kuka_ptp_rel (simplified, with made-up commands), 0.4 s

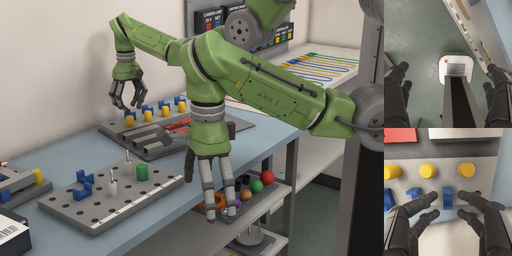R joints 54 37 12 54 133 130 57, 411 -651 74, 0 0 -100, 93 38 0, 31, tips 18 -24 146, 18 24 146, -18 24 146, -18 -23 147. L joints -17 -50 94 72 111 158 -142, 373 109 154, 0 0 -100, 0 -100 0, 126, tips 18 74 147, 18 -74 147, -18 -74 147, -18 74 147. Torso joints 770. Base. Camera 603 868 606, -24 -90 -38, -96 26 -2

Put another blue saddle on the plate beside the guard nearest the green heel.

R: PTP_REL {A1 0.04, A2 0.78, A3 -2.38, A4 -0.98, A5 2.68, A6 -4.25, A7 2.64}
R: GRIP(32.1)
